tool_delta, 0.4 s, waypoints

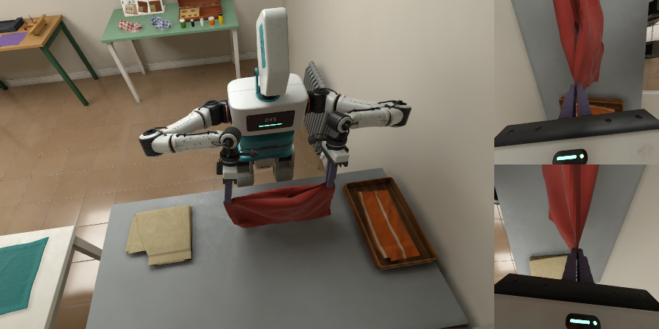R -109 823 419, -12 91 -40, 12 -38 -92, 3. L 287 822 479, 2 93 -36, -12 36 92, 5. Base. Camera 1143, -3 82 58, 100 4 0

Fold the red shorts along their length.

R498496497501500503501 L498496499502501503502 B500500500
